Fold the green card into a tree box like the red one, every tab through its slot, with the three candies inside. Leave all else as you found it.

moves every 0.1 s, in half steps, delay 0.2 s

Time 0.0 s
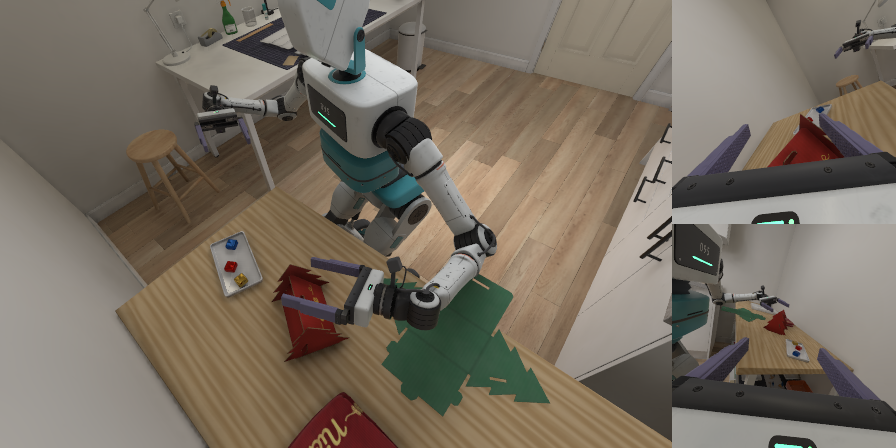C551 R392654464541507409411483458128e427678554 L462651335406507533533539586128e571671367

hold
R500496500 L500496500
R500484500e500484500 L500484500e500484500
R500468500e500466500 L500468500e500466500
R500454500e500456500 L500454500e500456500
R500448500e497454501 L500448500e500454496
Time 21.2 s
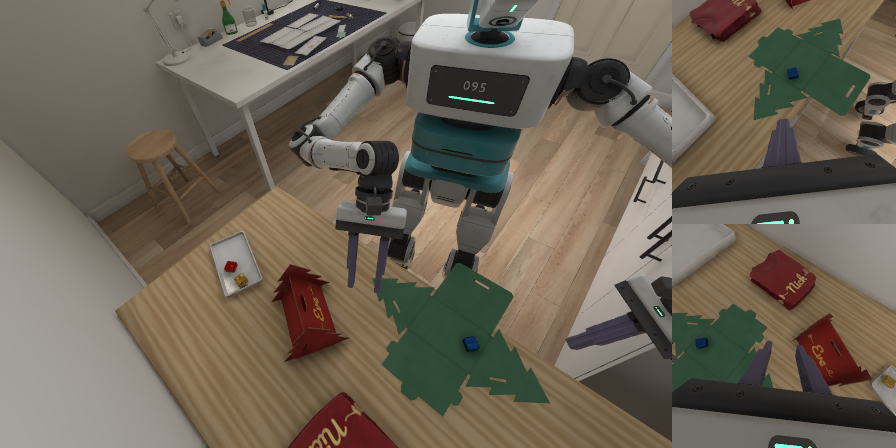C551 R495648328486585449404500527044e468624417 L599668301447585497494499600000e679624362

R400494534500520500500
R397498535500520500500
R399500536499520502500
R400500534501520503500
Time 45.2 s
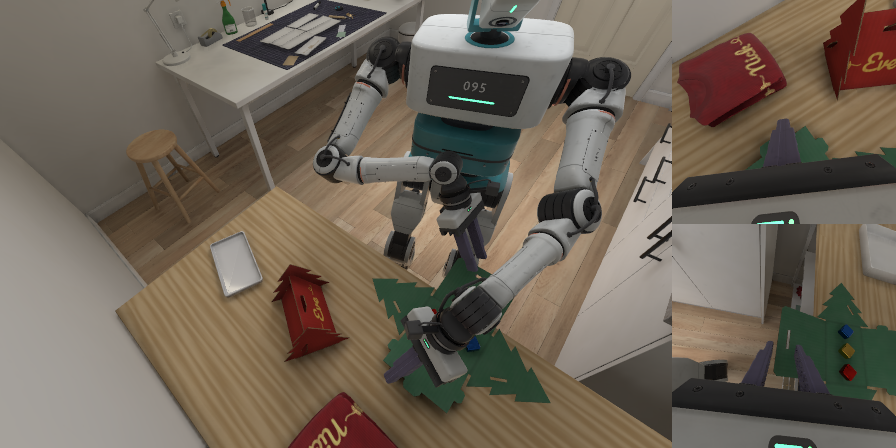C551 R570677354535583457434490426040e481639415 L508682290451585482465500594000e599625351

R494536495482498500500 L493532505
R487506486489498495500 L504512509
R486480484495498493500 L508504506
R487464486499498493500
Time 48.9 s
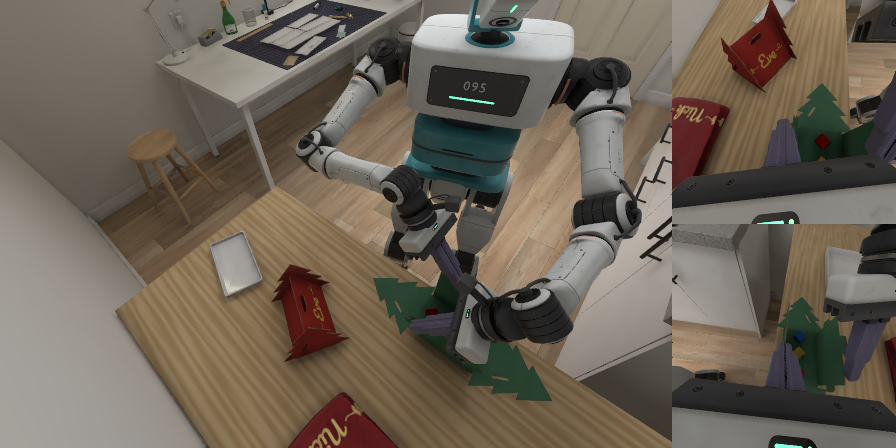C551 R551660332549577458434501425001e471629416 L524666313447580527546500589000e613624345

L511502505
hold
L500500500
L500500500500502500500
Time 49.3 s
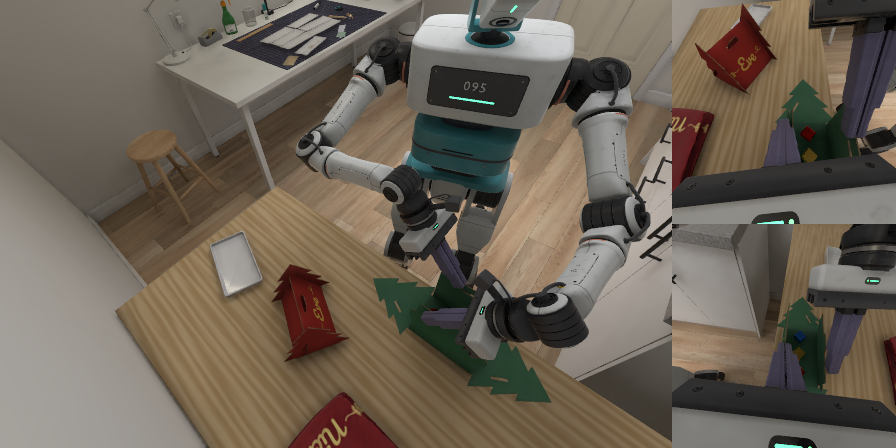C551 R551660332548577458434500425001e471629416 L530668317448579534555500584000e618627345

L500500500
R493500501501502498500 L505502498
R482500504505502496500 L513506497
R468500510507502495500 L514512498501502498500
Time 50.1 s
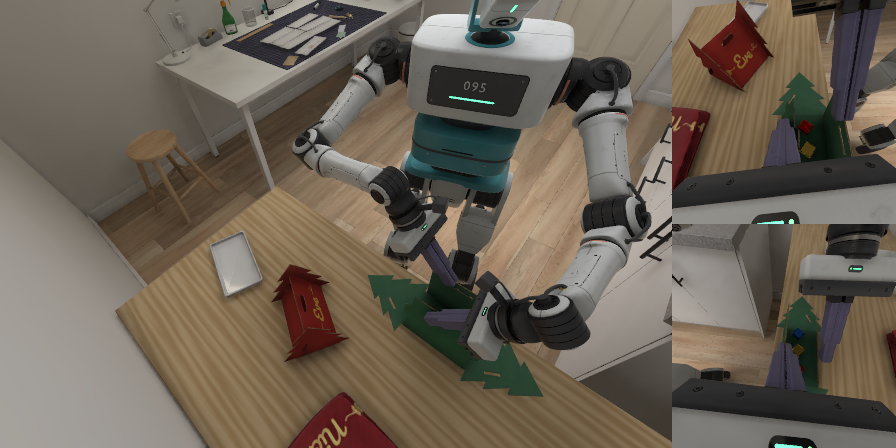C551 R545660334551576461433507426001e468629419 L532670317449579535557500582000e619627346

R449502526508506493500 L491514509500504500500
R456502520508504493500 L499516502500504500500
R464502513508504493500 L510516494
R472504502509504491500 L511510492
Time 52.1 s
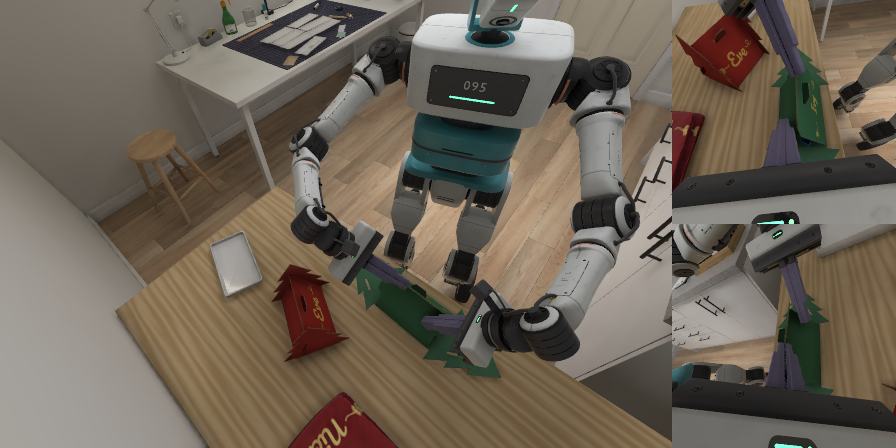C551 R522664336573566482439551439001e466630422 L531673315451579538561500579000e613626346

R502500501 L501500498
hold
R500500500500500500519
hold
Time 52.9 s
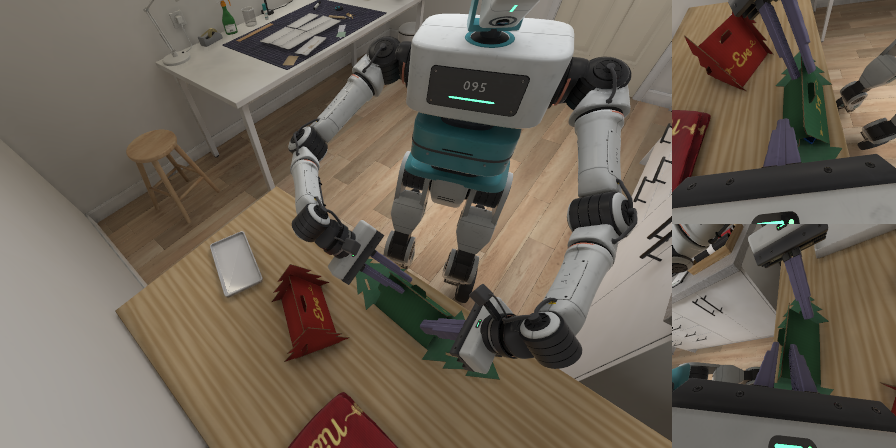C551 R521664336572566481438550439020e466630423 L530672314451579537561500579000e611624346

R495494502 L505498494
R487486504 L514496485
R474476507 L524490474
R463468510 L535486466
R458472517505506503500 L537486463500494496500
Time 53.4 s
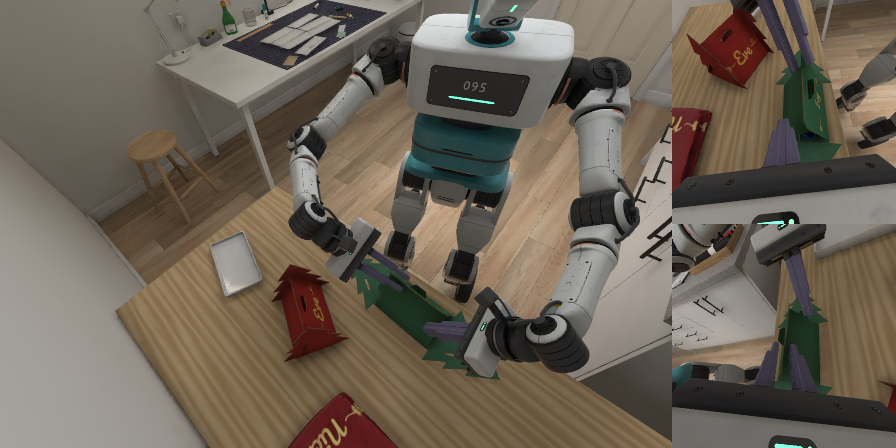C551 R520662336572566481438550439020e465629423 L532672311451579537561500579000e611623346

R460484527512518508500 L534490464501480489500
R462498535517528511500 L532496467501470485500
R465506538519532512500 L532500472500468482500
R467510539519530512500 L534502473500468482500
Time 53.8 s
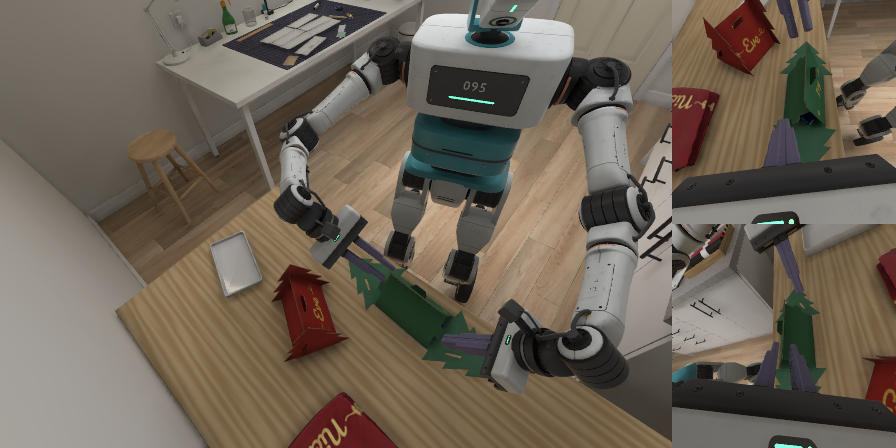C551 R511657341568570478431550448020e460626428 L540669304451581533553497585000e613618344

R466514541518530514500 L536502473500466482500
R468518540518530514500 L537504476500466482500
R470522541519530512500 L538506479502468483500
R470524541519530512480 L540508480502468483500
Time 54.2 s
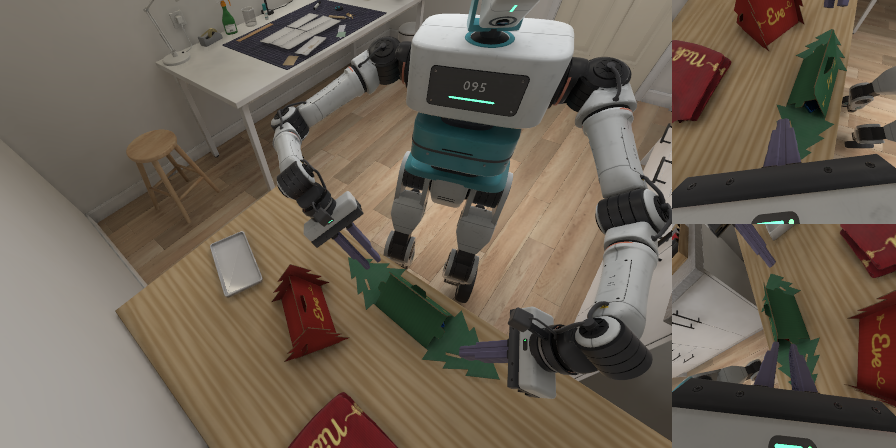C551 R503660349554580473416548473020e453623438 L547669298456587522529491595000e621620343

R472524542519530512500 L540508480502468483500
R472524542519530512500 L540510482500468482500
R472526542519530512500 L539512484500468482500
R472528542518530514500 L539516484502468483500
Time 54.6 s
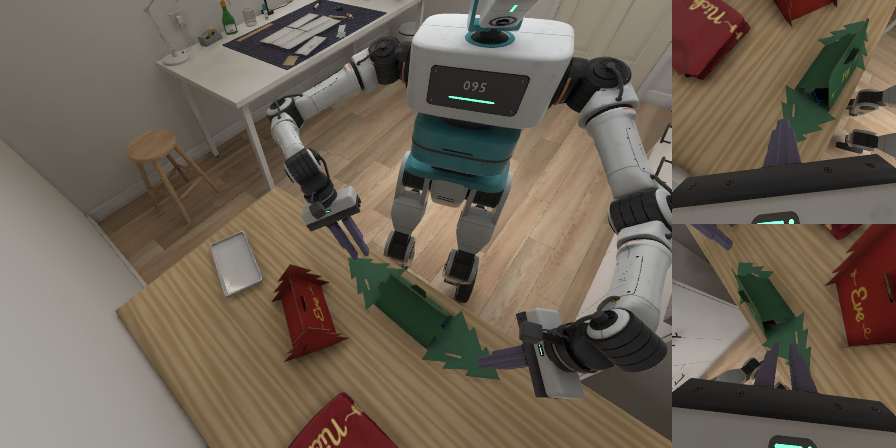C551 R497665358540588474409542500019e450621446 L556671293464592513503487599000e627620342

R473528540518530514500 L537520485502468483500
R476534537519530512500 L533526488500468482500e503512504
R476538533519530512500 L529532488500466482500
R480544530518530514500 L522536491500466482500
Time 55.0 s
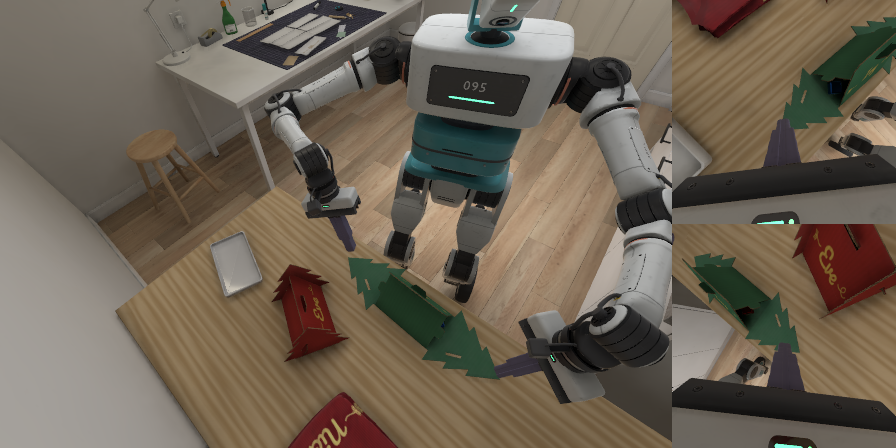C551 R491671367525594478409531526000e448619451 L564675290474596506477488597000e630621342

R483546525518530514500 L518538491500468482500
R488550519519530512500 L514540494502468483500
R489550512519532512500 L511540497501468485500
R491544509518532514500 L508536497500468482500
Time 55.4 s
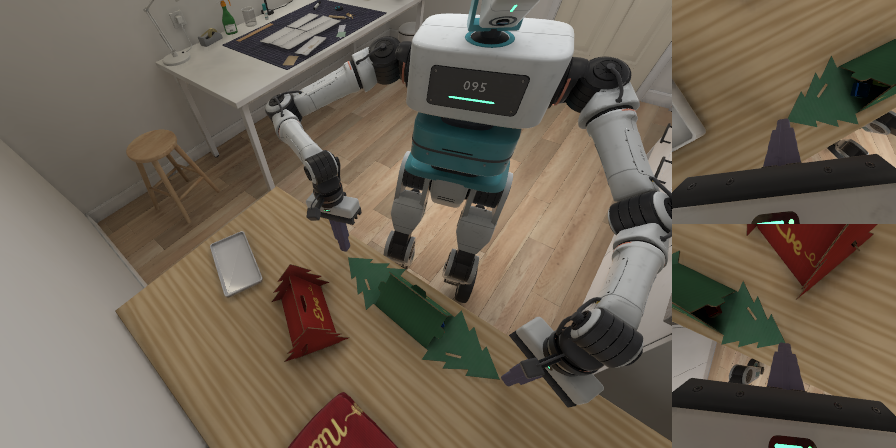C551 R486681373512598487415517550000e448621451 L569683288486599501452492587000e629623343

R494532508518530514500 L505526498500468482500
R495524504512522511500 L503518499500476487500
R497520501506510505500 L503518499499488493500
R500514500 L502514501
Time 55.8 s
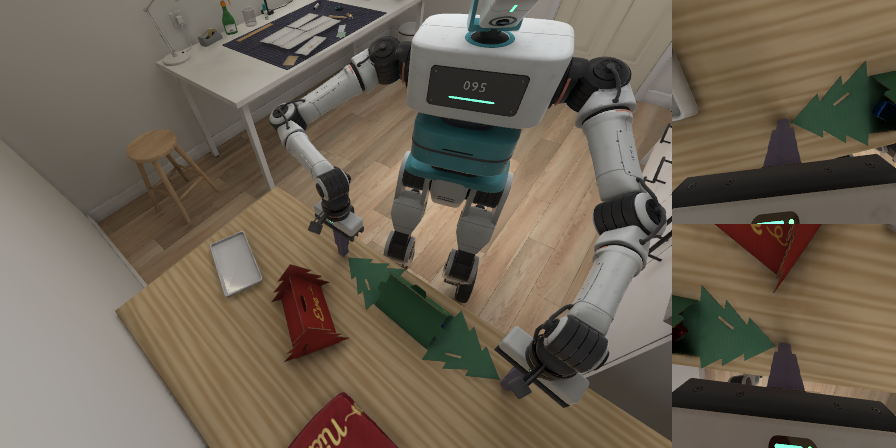C551 R485690375501600499428502570000e451624445 L571690288498600500432499573000e622623344

R500506500
hold
hold
R507506495500502500500 L494506504
R514506489 L490506506502502501500
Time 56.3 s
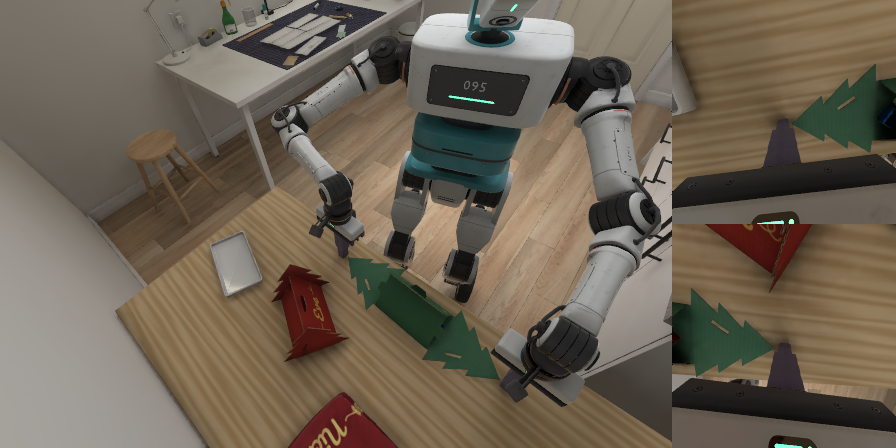C551 R485691375500600500430500571000e452625443 L571691288500600500430501571000e621624344

R519506485 L487506509
R516502486 L486504511
R511492492 L489494508
R507478495 L490480506
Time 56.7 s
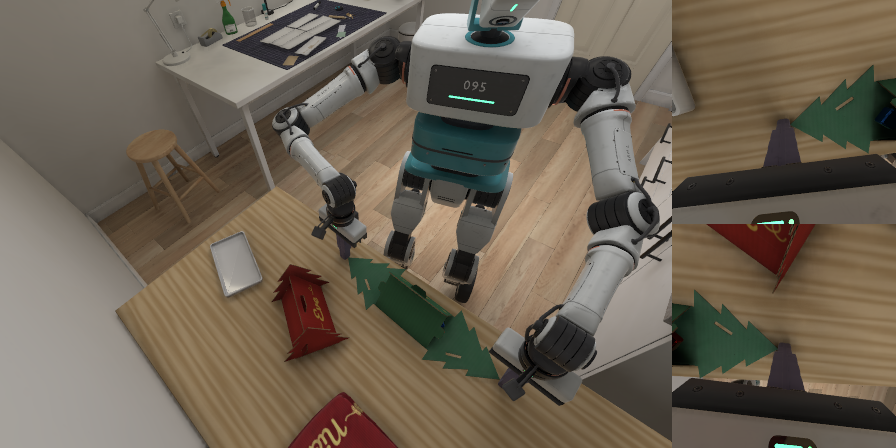C551 R486691374499600501431499572000e453626441 L570691288501600500430501571000e620624344

R508460493 L489460508
R510450489 L487448512
R514444485 L486444515
R518440482 L482442518
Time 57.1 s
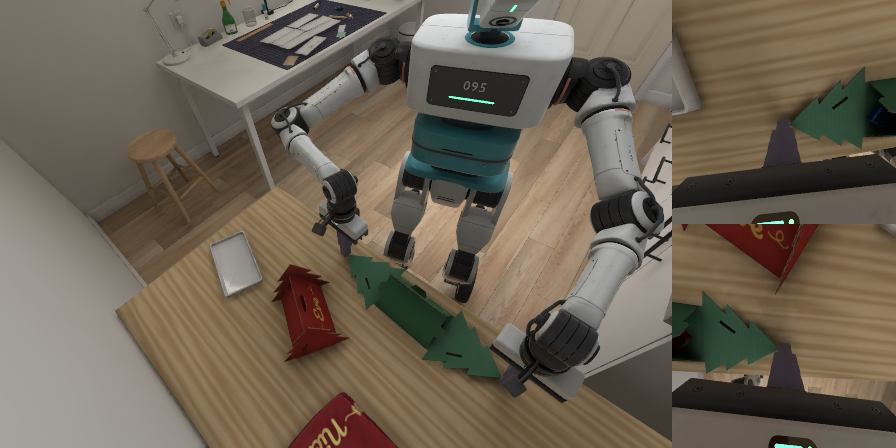C551 R487686374499600501431498572000e453624440 L569686289501600499430501571000e620622344

R523440478 L478444520
R523448478 L477448522
R519462480e506478476 L478462520
R514478487e500478487 L486480513
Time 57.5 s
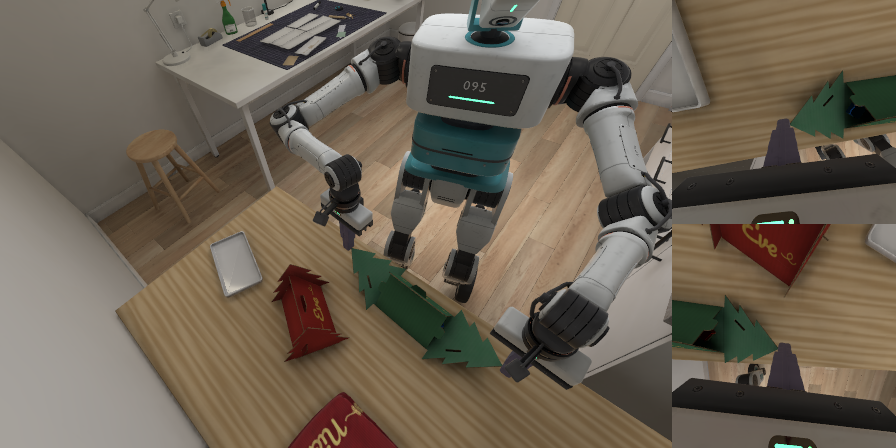C551 R490673371499600501431499572000e454620435 L567673292501600499430501571000e621618342

R500506500e493484505 L497508501
R489532512e487500525 L510532489
R485548517e488512532 L515548483
R484550519 L515552483
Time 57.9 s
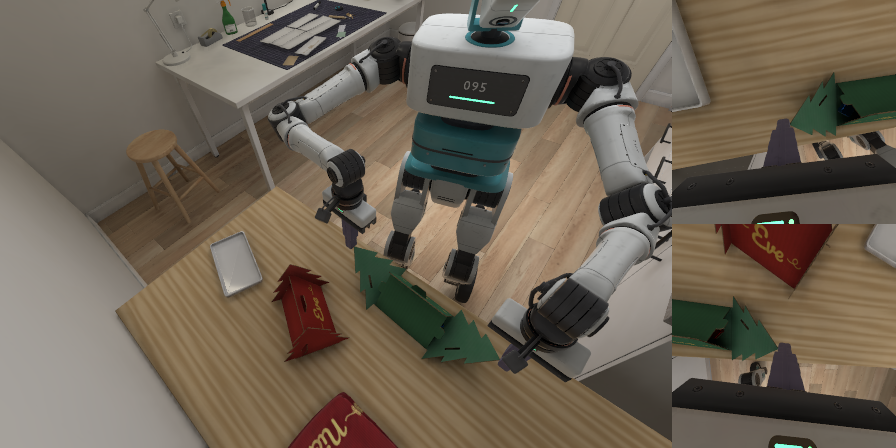C551 R491671370499600501431499572000e454616432 L566671293500600500430501571000e620616342

R484538519 L515540483
R485524517 L515526483
R490510511 L510510489
R495502504
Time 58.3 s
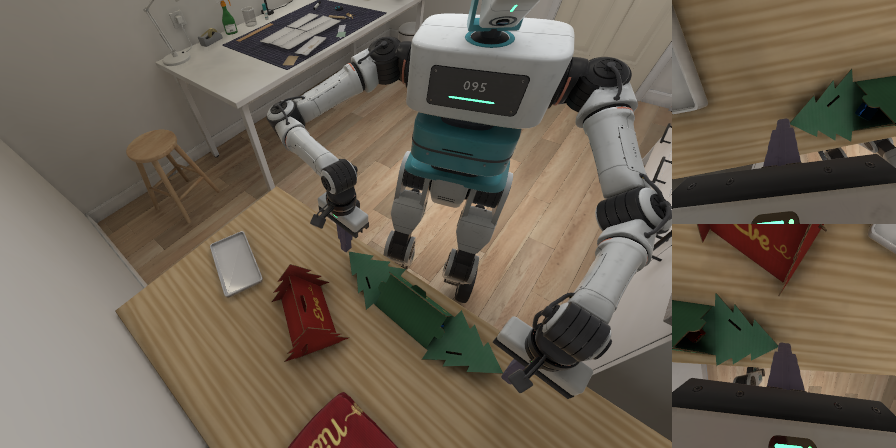C551 R487680374500600500431500572000e452618439 L569680289500600500430500572000e621619343

L501500498
hold
R500506500 L500504500
R498530499495500504500 L500530500495500504500
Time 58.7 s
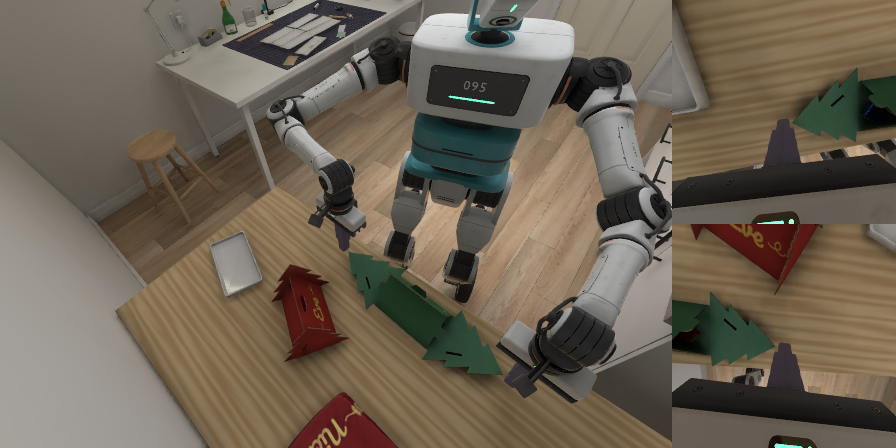C551 R486681375500600500431500572000e451619441 L570681288500600500430500572000e621619343

R498552499492500507500 L499554497491500509500
R503540495490500511500 L495542502490500511500
R508510488488500514500 L487510507486500513500
R510480485483500516500 L487480509485500517500e554526509
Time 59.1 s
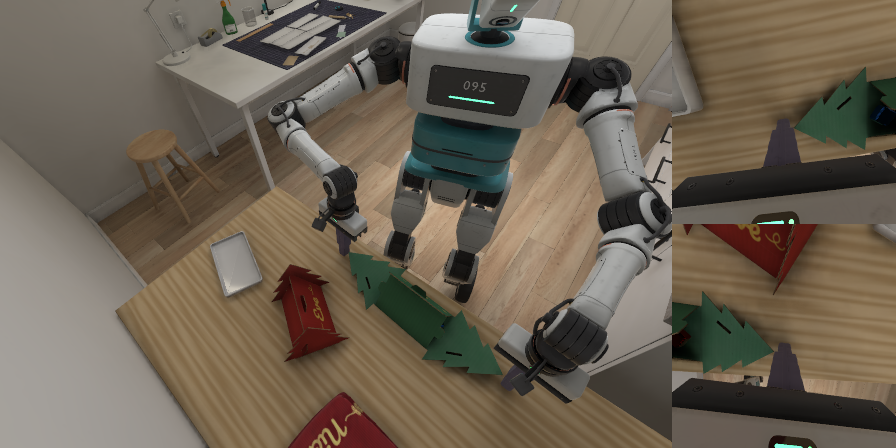C551 R486688375496600496431500572000e451621442 L570689287496600496430500572000e624623343

R508458484481500520500 L487458509483500520500
R513442480480500521500 L479442514480502521500
R519434472477500522500 L474434520480502521500
R527430464478500520500 L466432527482500522500
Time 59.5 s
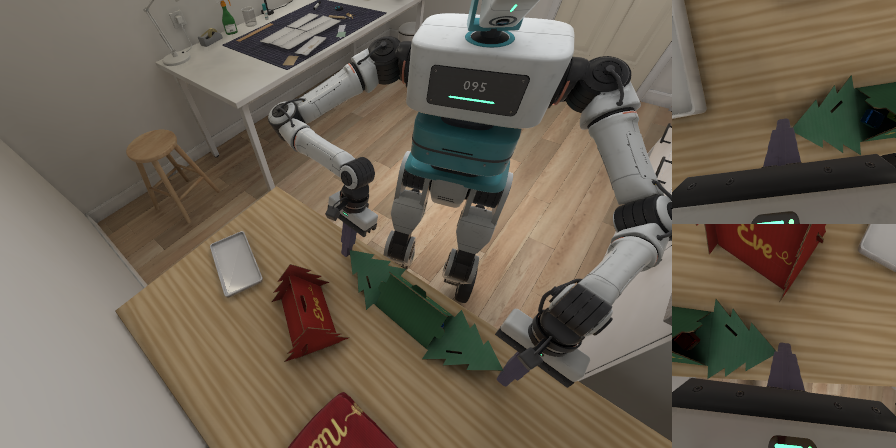C551 R487683371483597484431499572000e452621441 L567683289483597483430500572000e636628345

R532430460481500520500 L460434534483500520500
R537438454485500517500e526462432 L455440540484500519500
R543446450488498514500e531442426 L455448544488500514500
R545458451494498508500e535442432 L454460546494500508500
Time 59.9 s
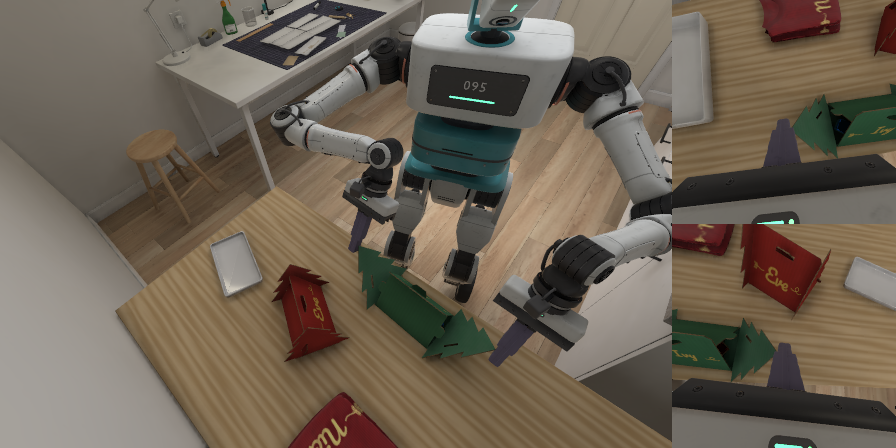C551 R493668364468590470431500572000e455618431 L559668295469590469430500572000e645629347

R542470454e535452444 L455470544
R535480462e531460457 L459480540
R530488468e528478467 L468488531
R525494472498500499500e524490474 L476494526
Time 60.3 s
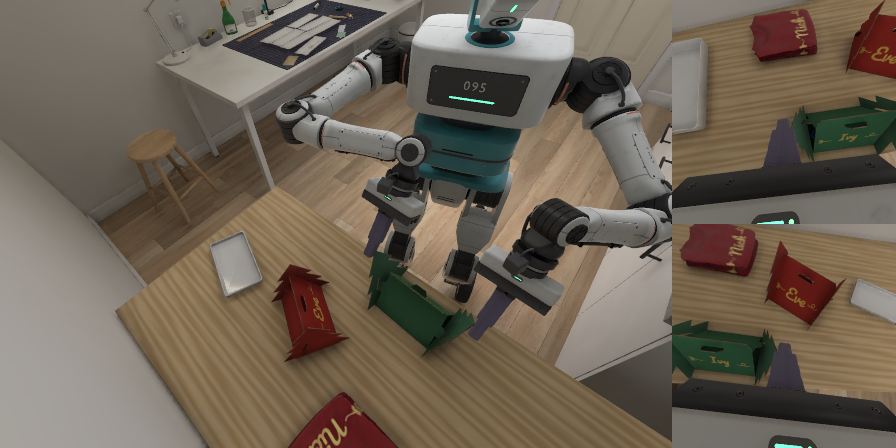C551 R503660353464587466430499572000e462606417 L550660305464586465430500572000e642630347

R523498478 L479496523
R519498480 L481498520
R516498481 L483498516
R514498487 L486500513
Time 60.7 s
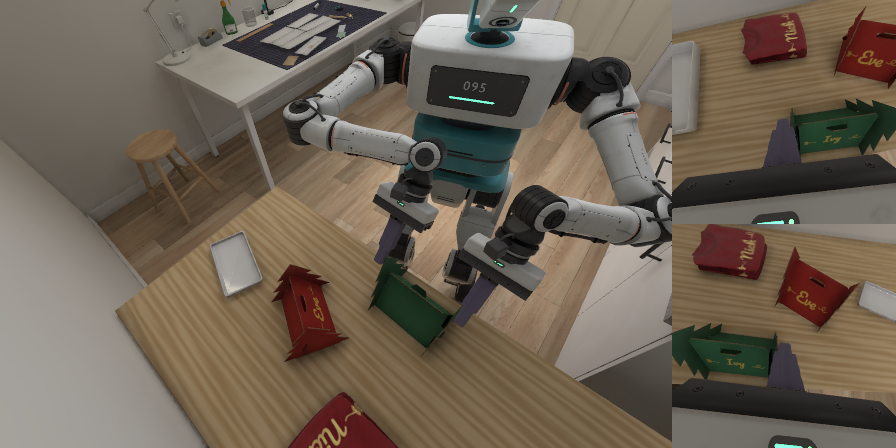C551 R507659348464587466431500572000e468603411 L545658310464587465430500572000e637630346

R509500491 L490500511
R505500494
hold
hold
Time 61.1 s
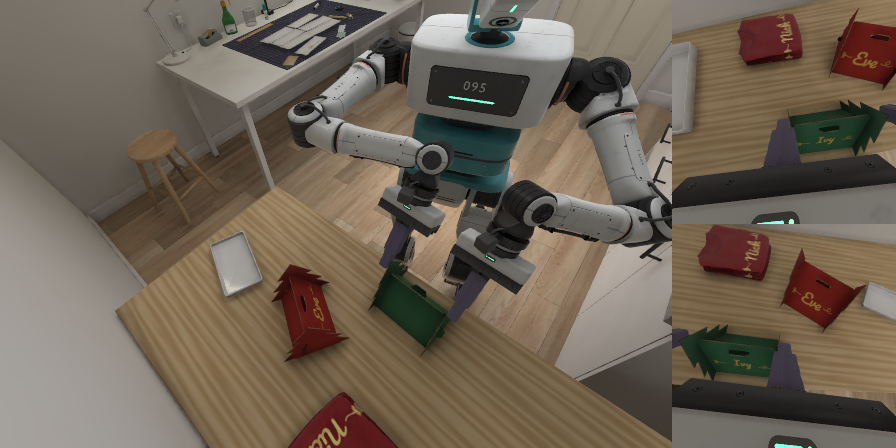C551 R510658345464587466431499572000e471603408 L542658313464587465430500571000e634630346

R489498512 L512498490
R476494530 L528494476502502501500
R468486553500494500500 L551486466500506500500
R472478569500488500500e448472554 L566478467500512500500
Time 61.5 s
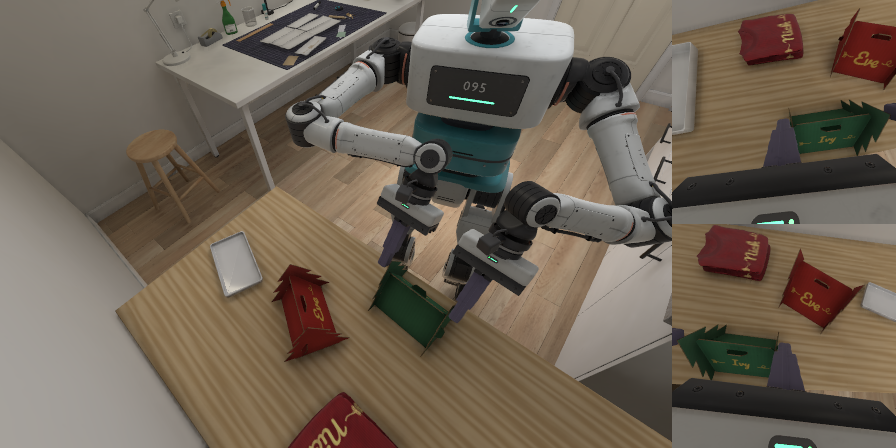C551 R509658347464587465431500572000e470603409 L544658311464587465430500572000e635630346

R484470575500488500500e456458552 L575468480500514500500e538492504
R498464575502488501540e467460544 L576464496500514500540e569482510
R506462577502486501540e475450541 L577464503500514500540e577470512
R509462574502486501540e476454539 L574462504500514500540
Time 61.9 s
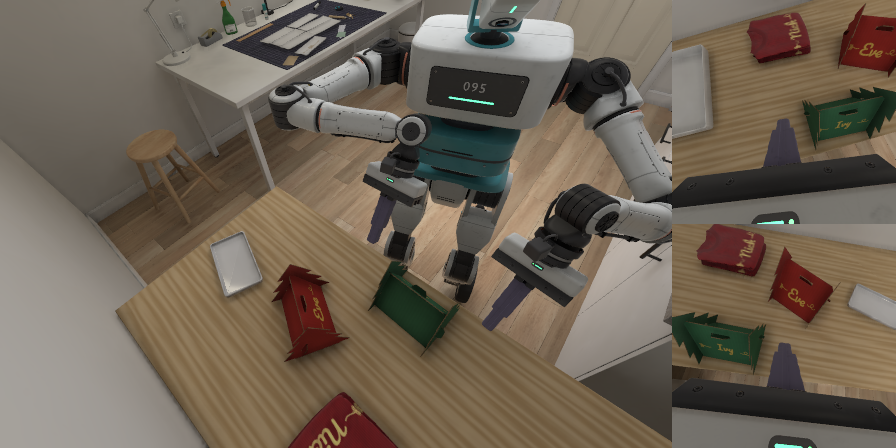C551 R504652362467586462425501566000e460598419 L558652306461587469437500578000e646628347

R508470560503488499540e484472532 L558472505502514501540
R504480540503488499526 L539482502501512498540
R502490519 L518492500501508498540
L504496500500502500520
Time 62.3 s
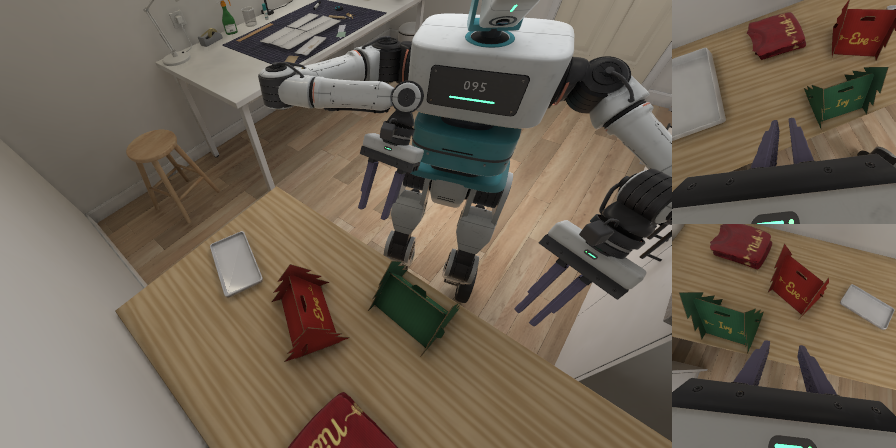C551 R506645376471586459418500558060e455590428 L572645307458586472445500584030e661623350

hold
hold
hold
hold
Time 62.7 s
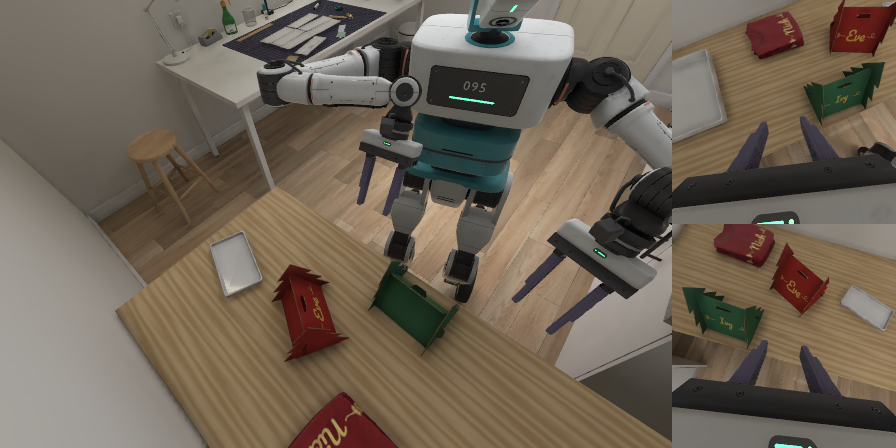C551 R506644377472587459417500556060e454589430 L574644307457586473447500585060e663622351

hold
hold
hold
hold
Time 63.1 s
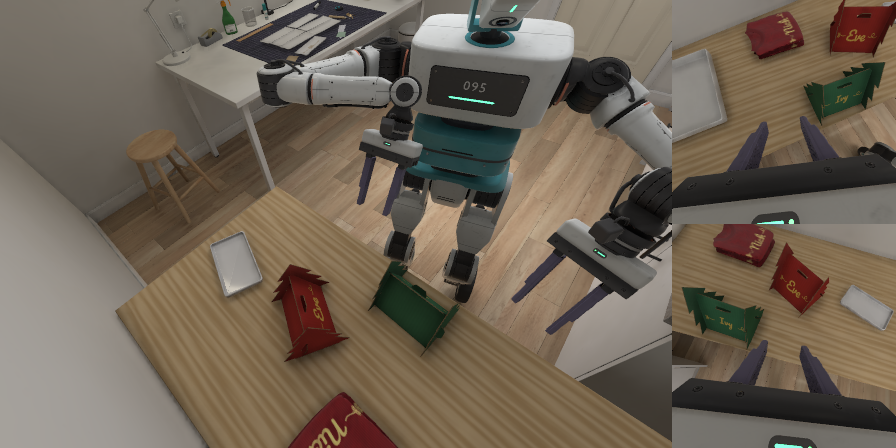C551 R506644377472587459417500556060e454589429 L574644307458586473447500585060e663622351

hold
hold
hold
hold
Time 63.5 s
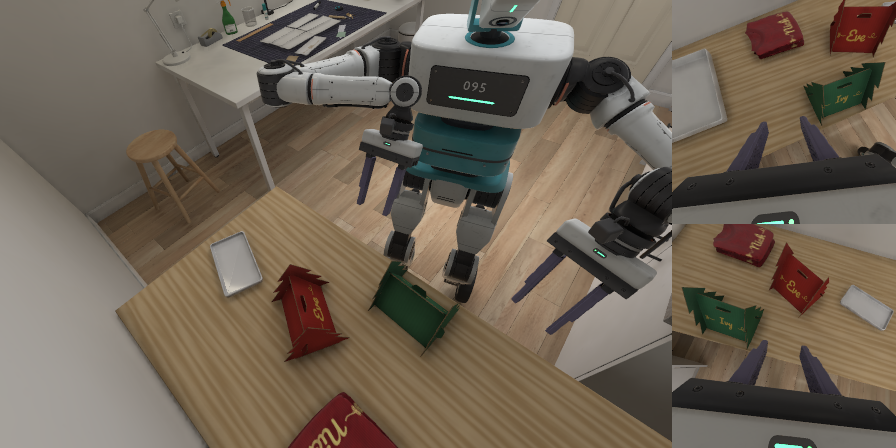C551 R506644377472587459417500556060e454589429 L574644307458586473447500585060e663622351

done
